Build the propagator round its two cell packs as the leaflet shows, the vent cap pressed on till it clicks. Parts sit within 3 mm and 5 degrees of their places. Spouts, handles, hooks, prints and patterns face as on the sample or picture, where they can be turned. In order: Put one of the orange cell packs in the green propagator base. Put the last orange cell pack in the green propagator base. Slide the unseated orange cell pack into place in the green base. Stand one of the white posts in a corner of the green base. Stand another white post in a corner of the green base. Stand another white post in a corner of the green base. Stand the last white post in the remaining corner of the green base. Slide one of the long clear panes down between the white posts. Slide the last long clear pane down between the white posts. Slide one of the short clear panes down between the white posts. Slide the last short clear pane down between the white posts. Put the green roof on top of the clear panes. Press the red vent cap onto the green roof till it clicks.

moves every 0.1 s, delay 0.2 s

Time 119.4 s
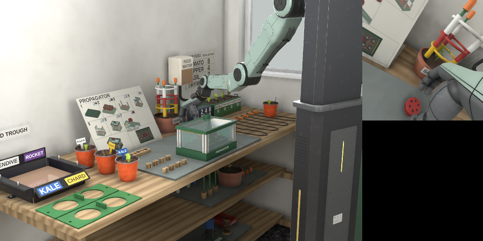C514 R510649835500600499433501575057t519518648i531594650m508595650r487549579e571569742

hold
hold
R500504500501504500500
R500507500501507500500t500503500i500498500m500499500
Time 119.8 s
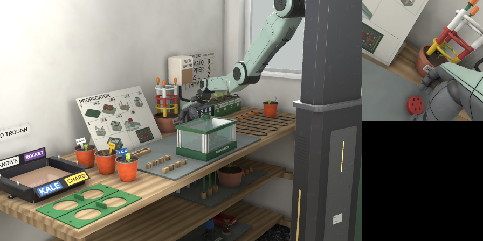C514 R510652835500600499433501575057t519518648i531594650m508595650r487549579e570568743

R500509500500505500500t500506500i500495500m500495500
R500510500
R500509500i500495500m500495500
R500507500t500503500i500495500m500495500
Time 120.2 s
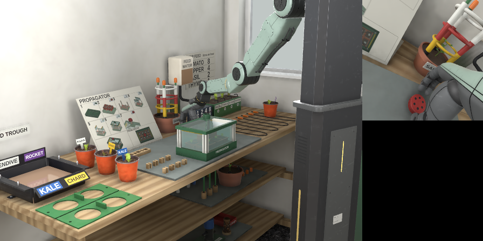C514 R510655835500600500439500579051t519522648i531591650m508592650r487549579e569568742

Ri500495500
Rt500503500i500495500m500496500
R500500500t500503500i500495500m500496500
Rt500498500i500499500m500496500
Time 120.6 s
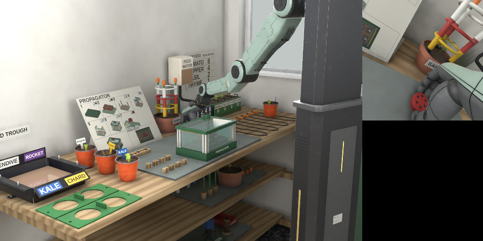C514 R510658835500600500439500579042t519525648i531585650m508586650r487549579e568566744

Ri500501500m500495500
Rt501506499i499496499m500498499
Rt502521497i499490498m500494498r500500498
Rt503532492i498484496m499490496r500500496
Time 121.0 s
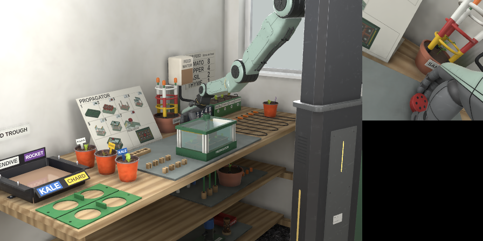C514 R510658835500600500439500579041t519523648i531584650m508582650r487549579e568566744

Rm499488496
Ri498484496m500487496r500500497
R500499500i498483496r500500497
R500493500t502528492r500500497
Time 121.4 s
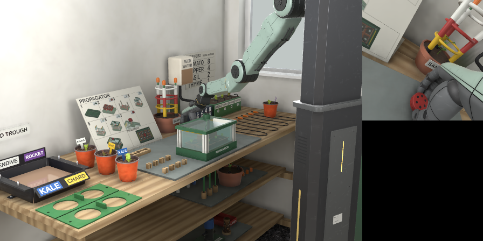C514 R510658835500600500439500579036t519528648i531583650m507583649r487549575e568566744

R500486499500501500500m499487495r500501497
R501478496500502500500r500501497
R502473493500502500500t503530491i497483495m499486495r500501497
R502471491500503500500t504532491i497482495m500485495r500501497
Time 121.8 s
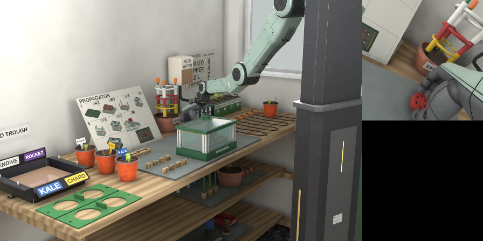C514 R510653835500600500440500580036t519527648i531582650m508582650r487549572e570569742

R503471487500504500500r500501497
R505471481500504500500
R506471477499505500500
R507471473499506500500
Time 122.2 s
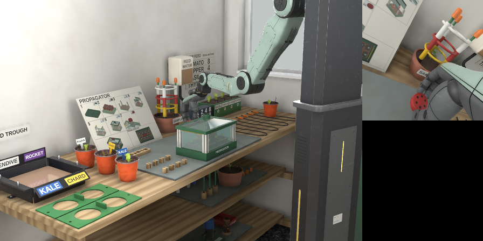C514 R511640830500600500444500583036t519527648i531582650m508582650r487551568e573577733

R508472469500507500500
R509473463499507499500
R510473458499507499500
R511474455499508500500
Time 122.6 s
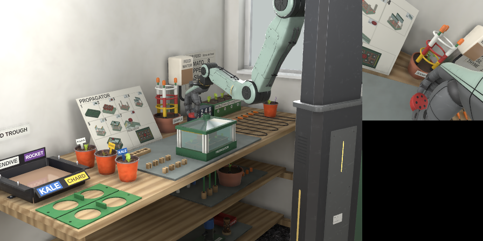C514 R515628817499600501452499588036t519527648i531582650m508582650r487551568e577585721

R512476453499508500500
R512478452499508499500
R512480452499508499500
R512482451498508499500
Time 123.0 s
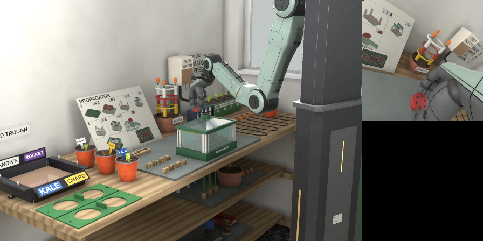C514 R520616797499600501463498593036t519527648i531582650m508582650r487551568e582591707

R513484450498508499500
R512489453499507499500
R511496459499505499500
R508504470499503500500
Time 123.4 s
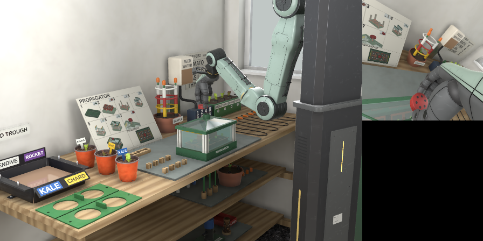C514 R526608776499600501475499597036t519527648i531582650m508582650r487551568e588595695

R504510484
R501510494498501499500
R500506498
hold
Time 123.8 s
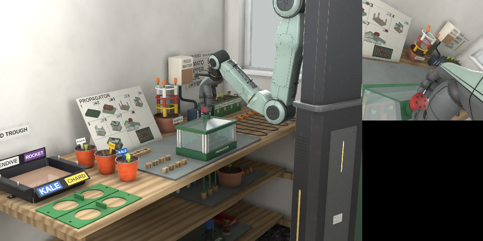C514 R529610765499600501479499598036t519527648i531582650m508582650r487551568e595596686

hold
hold
R500501500500500502500
R500502501500500503500
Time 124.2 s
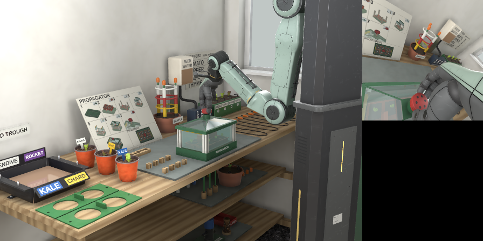C514 R529611764500600500479500598036t519527648i531582650m508582650r487551568e595596686

R501504501
R501505501
R500507500
R500508500
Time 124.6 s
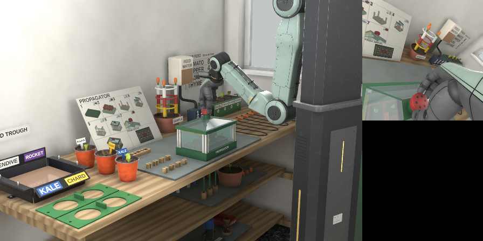C514 R529612765497600499479500598036t519527648i531582650m508582650r487551568e596597685

R500507500
R500505500
hold
hold
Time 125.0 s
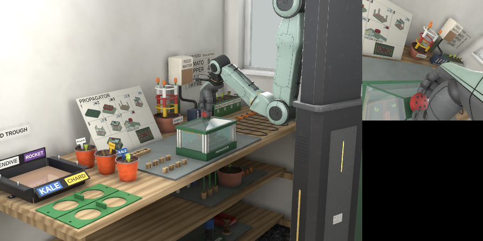C514 R529615765497600500479500598036t519527648i531582650m508582650r487551568e597597684

R500505500
R500507500
R500510500
R500513500
R500514500
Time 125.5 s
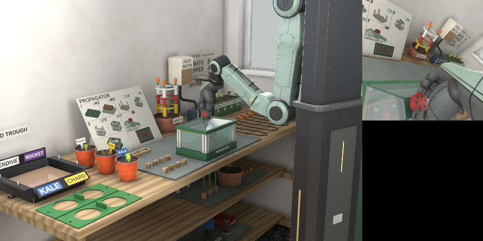C514 R529615765497600500479499598036t519527648i531582650m508582649r487551568e597597684

R500515500
R500515500
hold
hold
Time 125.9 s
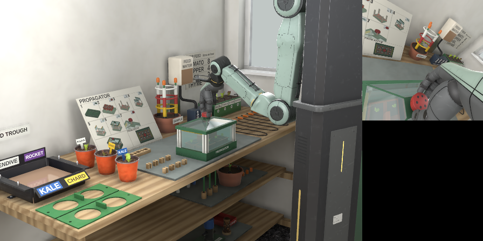C514 R529616765496600500479499598036t519527648i531582650m508582649r487551568e598597683

R500506500
R500499500
R500497500
R500495500
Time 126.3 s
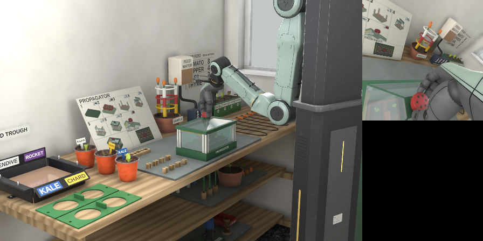C514 R529616765497600500479499598036t519527649i531582650m508581649r487551568e598597683

hold
hold
R500499500
hold
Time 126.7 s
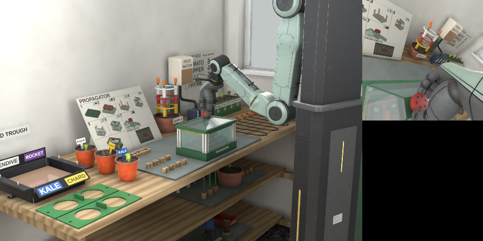C514 R529615765497600499479500598036t519527649i531582650m508582649r487551568e597597684

hold
R500501500
R500503500500500499500
R501503500
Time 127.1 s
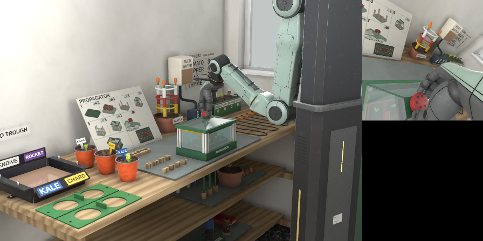C514 R529615765497600499479500598036t519527649i531582650m508582649r487551568e597597684

R500502500
R500501500
R500501500
hold
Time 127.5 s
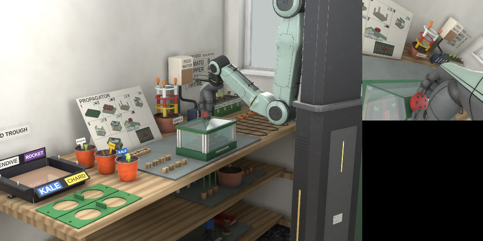C514 R529616765498600499479500598036t519527649i531582650m508582649r487551568e597597684

hold
Rt501517497i499491498m500493498
R500500500t500501500i500499500m500499500
Rt500499500i500501500m500501500
R500500500
Rt500500499i500501500m500501500
R500499500i500501500m500501500
R500492500t500496500i500505500m500505500r500500501
R501483499t500494500i499510499m500510500r500498506
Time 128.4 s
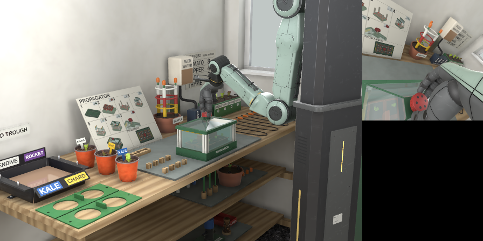C514 R529616765498600499479500598041t519524649i531584650m508583650r487551568e597597684

R506469496t500495500i500507499m500508500r500497508
R513459492t500499500m500504500r500497508
R518460489r500500506
R519469487t500499500i500502500m500502500r500500504
